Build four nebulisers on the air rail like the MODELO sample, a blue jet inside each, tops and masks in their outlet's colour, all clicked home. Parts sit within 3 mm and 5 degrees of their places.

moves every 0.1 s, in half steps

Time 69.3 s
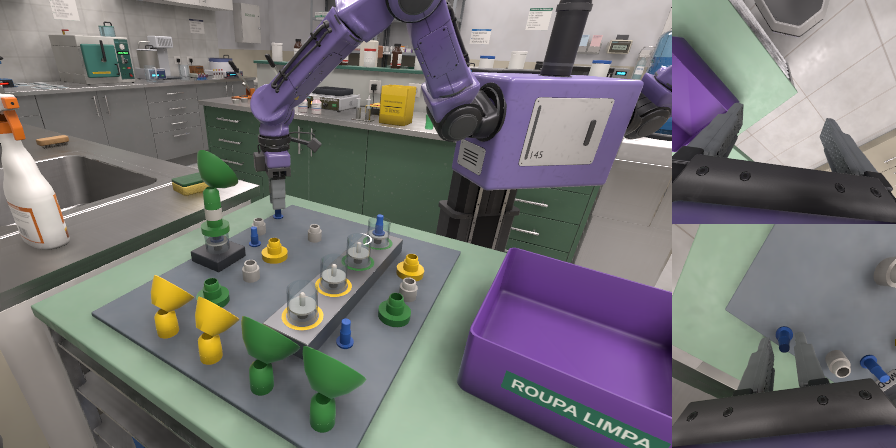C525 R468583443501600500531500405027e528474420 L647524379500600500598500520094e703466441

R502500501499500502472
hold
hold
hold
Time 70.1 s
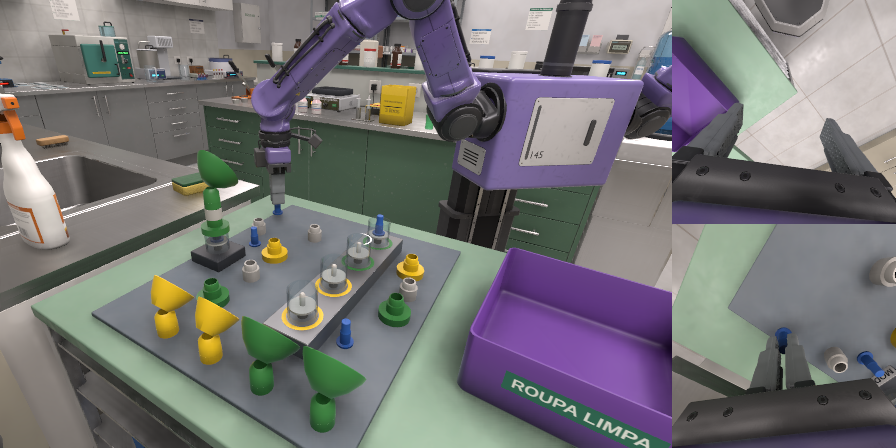C525 R468579443500600500531500405011e530473420 L647524378500600500598500520094e703466441

R507410492e554474490
R518400476
R531404457
R548426436
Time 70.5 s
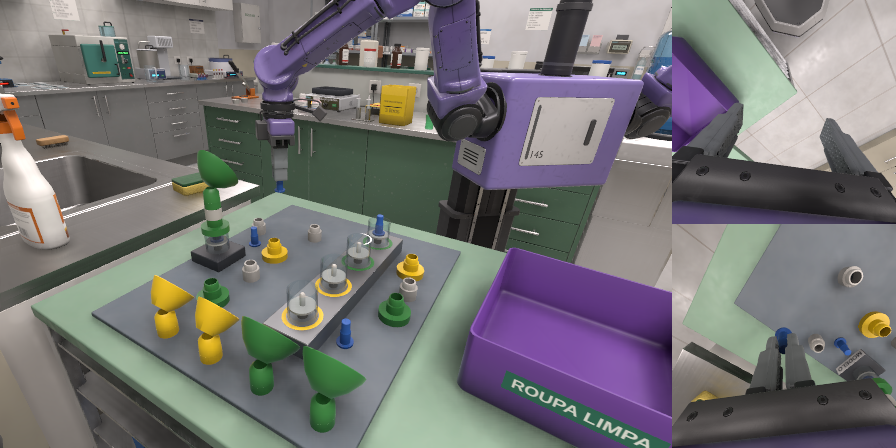C525 R471563438499600500531500405011e540468418 L647524379500600500598500520094e703466441

R563448417
R573474404e594496470
R576488396e592502469
R579498393e589508472
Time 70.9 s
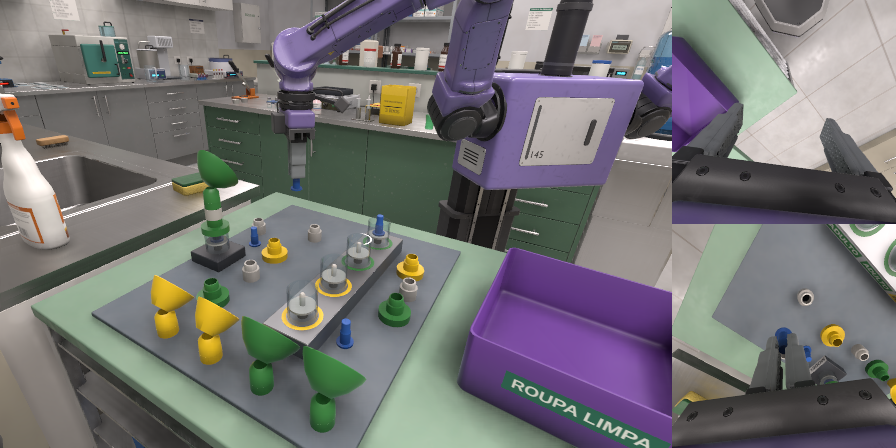C525 R483558423499600500531501405011e556467413 L647524379500600500598500520094e703466441

R579500391e586508480
R581502392e585512485
R581502394e581512491
R581502394e576516493
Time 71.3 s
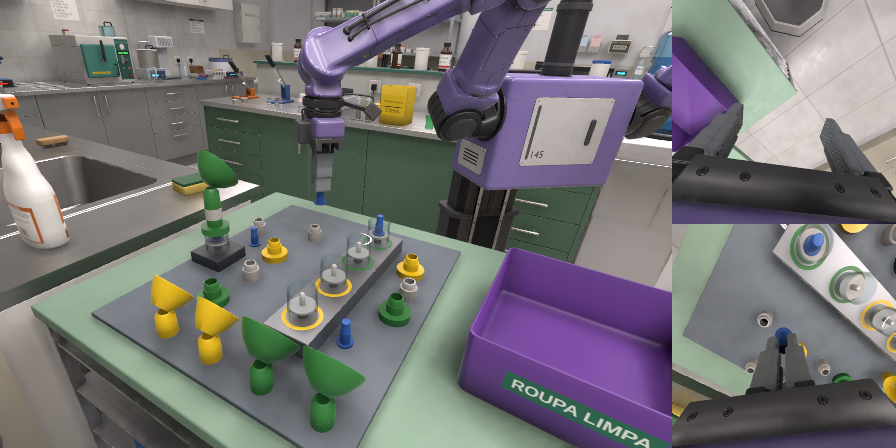C525 R496558405499600500531501405011e571469410 L647524379500600500598500520094e703466441

R579502393e569516495
R579504393e563518495
R573510398e554518495
R557524422
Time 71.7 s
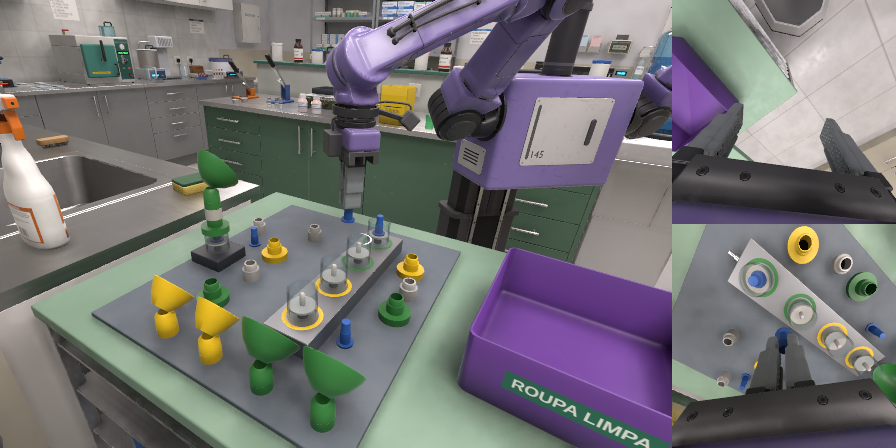C525 R508559388499600500531501405011e582472409 L647524378500600500598500520094e703466441

R537536451
R518532476
hold
hold
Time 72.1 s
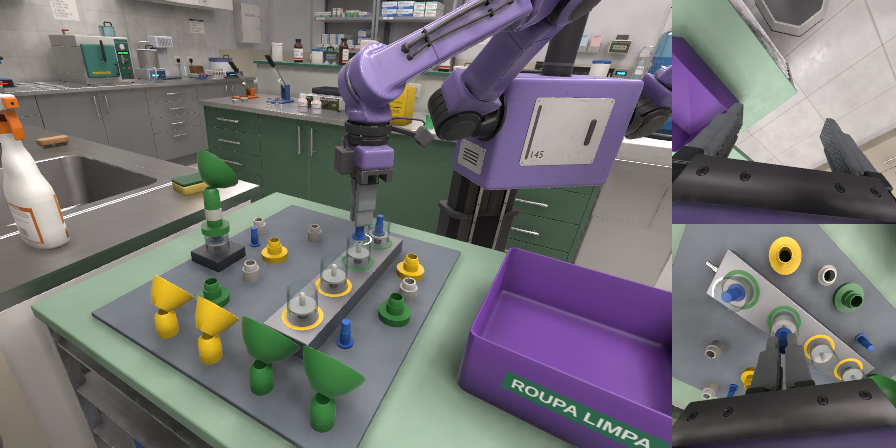C525 R511563383500600500531500405011e584474407 L647524378500600500598500520094e703466441

hold
hold
R500500500
R500504500
R500510500497500497500
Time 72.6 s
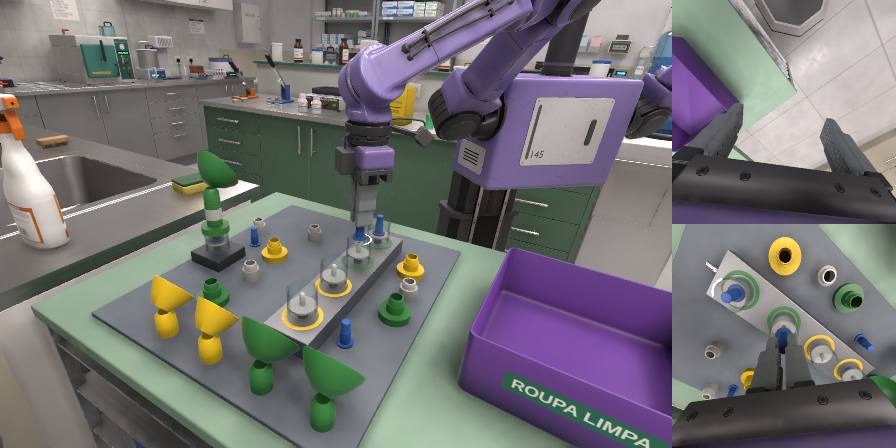C525 R512563383500600500531500405011e584474407 L647524378500600500598500520094e703466441

R500514500
R500516500497500497500
R500520500
R500524500
